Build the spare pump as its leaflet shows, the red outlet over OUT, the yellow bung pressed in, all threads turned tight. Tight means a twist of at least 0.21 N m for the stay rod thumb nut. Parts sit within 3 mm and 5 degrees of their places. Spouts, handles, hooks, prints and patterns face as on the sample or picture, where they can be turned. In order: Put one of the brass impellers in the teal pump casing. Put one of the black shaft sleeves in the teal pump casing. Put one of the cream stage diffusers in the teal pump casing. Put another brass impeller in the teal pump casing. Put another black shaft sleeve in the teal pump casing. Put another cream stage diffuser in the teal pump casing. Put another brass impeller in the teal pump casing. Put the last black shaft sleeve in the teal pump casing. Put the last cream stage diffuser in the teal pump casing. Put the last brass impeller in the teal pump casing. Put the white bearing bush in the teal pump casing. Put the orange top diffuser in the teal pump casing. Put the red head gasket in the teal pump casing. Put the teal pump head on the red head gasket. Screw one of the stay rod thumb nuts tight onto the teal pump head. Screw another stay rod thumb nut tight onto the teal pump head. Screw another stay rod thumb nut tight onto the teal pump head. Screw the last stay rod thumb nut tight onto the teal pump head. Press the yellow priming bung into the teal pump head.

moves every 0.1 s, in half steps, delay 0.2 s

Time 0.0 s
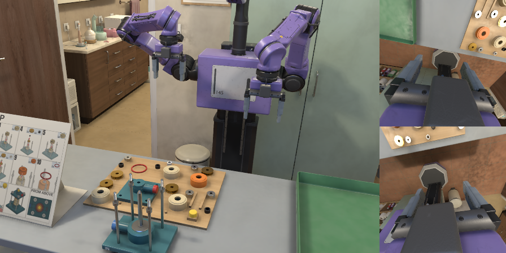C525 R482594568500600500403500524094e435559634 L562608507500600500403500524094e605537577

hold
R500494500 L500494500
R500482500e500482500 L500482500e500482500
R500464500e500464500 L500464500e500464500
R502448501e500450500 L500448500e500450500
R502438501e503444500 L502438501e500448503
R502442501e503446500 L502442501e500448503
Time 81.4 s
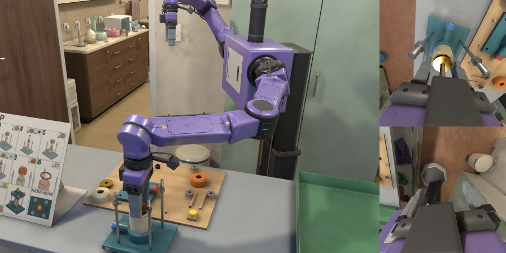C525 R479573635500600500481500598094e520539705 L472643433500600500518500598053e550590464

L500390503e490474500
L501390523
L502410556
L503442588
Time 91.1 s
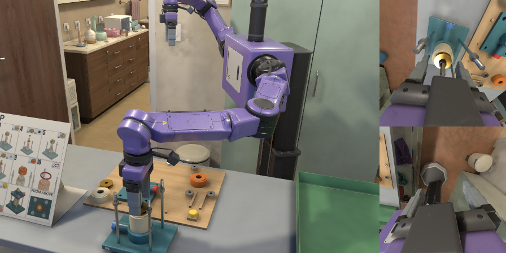C525 R479573635500600500481500598094e520538705 L472641433500600500519500598067e550589464

L500452500e497494500
L499420502
L497396508
L480398525
L457424550
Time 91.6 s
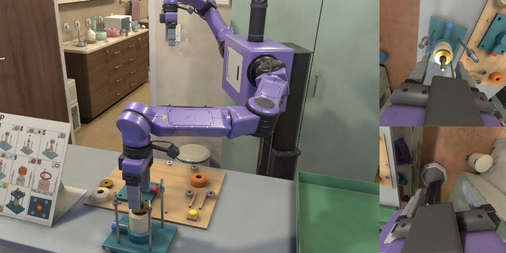C525 R479573635500600500481500598094e520539705 L472631433500600500519500598067e549586464

L434460575e441492524
L421488589
L415508594
L418522594
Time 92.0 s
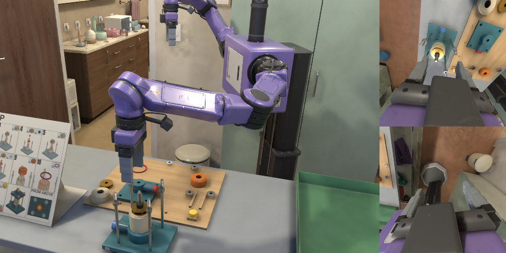C525 R479573635500600500481499598094e520539705 L464619442500600500519500598067e541583467

L423538590
L429558582e442522542
L434574575e448530544
L437584570e451538548
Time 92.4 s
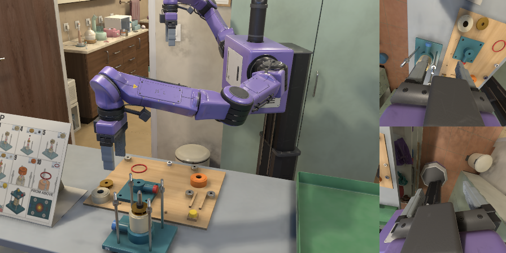C525 R479573635500600500481500598094e520539705 L449623459500600500518500598067e529585474

L441588566
L446590562
L458586548
L473582530
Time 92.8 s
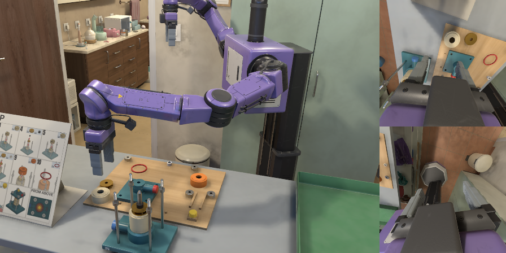C525 R479573635500600500481499598094e520539705 L438638471501600500518500598067e520590483

L489562512
L498536503
L501514498
hold
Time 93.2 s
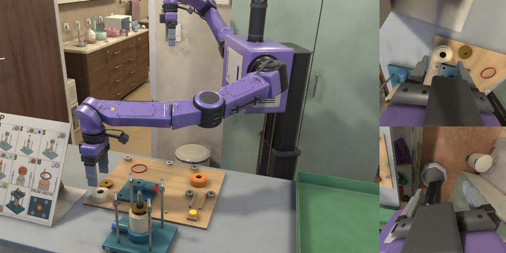C525 R479573635500600500481500598094e520539705 L433651476501600500519500598067e517594488

hold
hold
L501512498500490500500
L503526500500482500500
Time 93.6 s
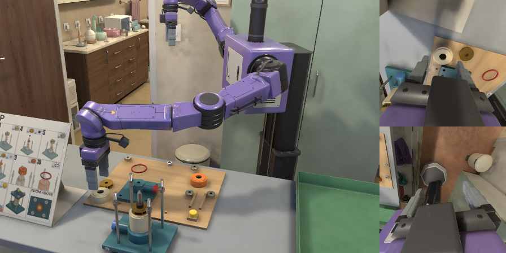C525 R479573635500600500481500598094e520539705 L434652476500600500519500598067e517594488

L503536500500484500500
L502538501e500520507
L502538501
L502538501
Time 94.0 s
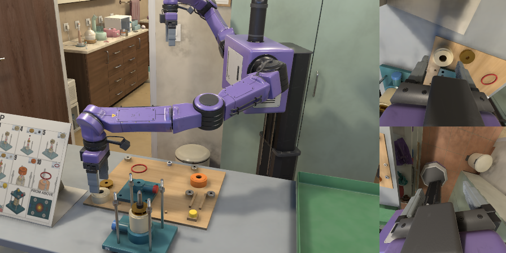C525 R479573635500600500481500598094e520539705 L434657476500600500511500599067e517596488

L500534500
L501530498
L500518500
hold
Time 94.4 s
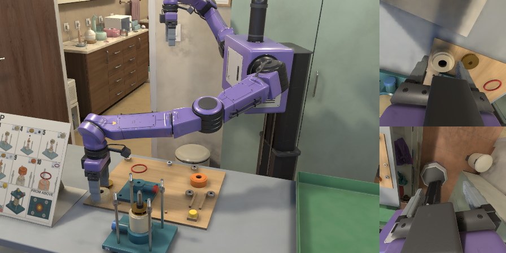C525 R479573635500600500481500598094e520539705 L434663476500600500510500599067e516599490

hold
L500500500
hold
L500500500500500500483
hold
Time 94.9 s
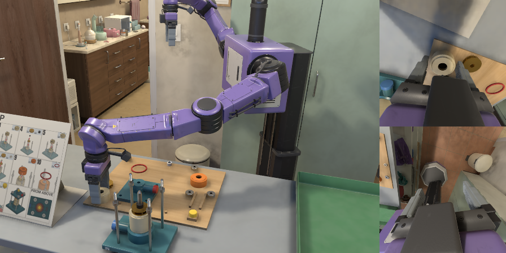C525 R479573635500600500481500598094e520539705 L434665476500600500510500599067e516599490

hold
hold
L500494500
L500468500500500500493
L500434500500500500504
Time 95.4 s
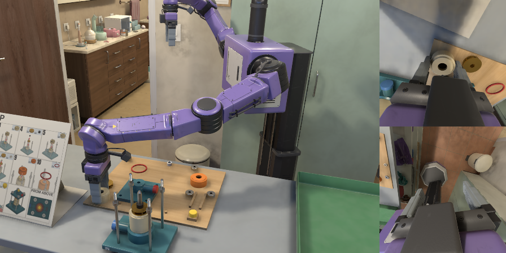C525 R479573635500600500481500598094e520539705 L434665476500600500510500599057e516599490

L500402500e507468480
L503384500e506464482
L502374501
L501372498
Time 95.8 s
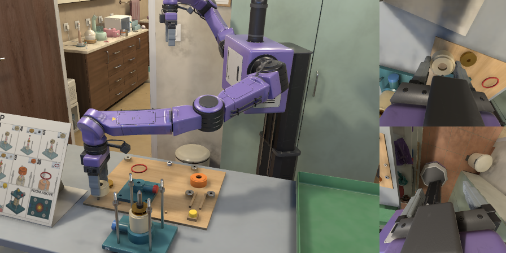C525 R479573635500600500481500598094e520539705 L434653476500600500510500599057e517594487

L500370500
L504374495e493446503
L522390476e509460487
L543414454
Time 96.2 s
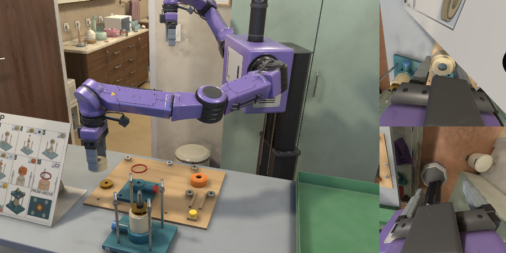C525 R479573635500600500481500598094e520539705 L434630476500600500510500599057e517584486

L564448428
L576478412
L584496403e573510439
L584504403
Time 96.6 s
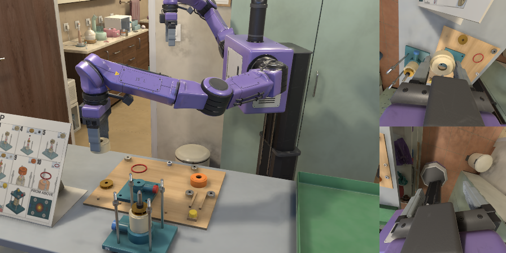C525 R479573635500600500481500598094e520539705 L442616468500600499510501599057e524581478

L583502405
L583502405
L582502406
L579504411e559506473
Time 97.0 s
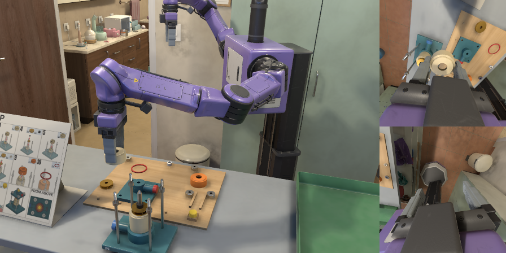C525 R479573635500600500481500598094e520539705 L457616450500600500510500599057e538582469

L564514428
L547524448
L525522471
hold
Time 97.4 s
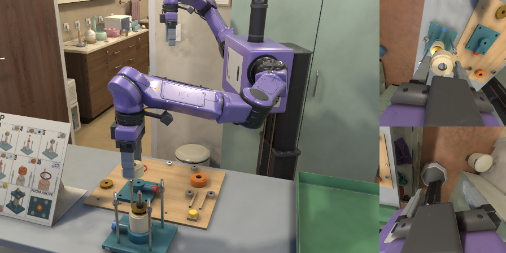C525 R479573635500600500481500598094e520539705 L470618436500600500510500599057e547583465

L501502498
hold
hold
L500518500
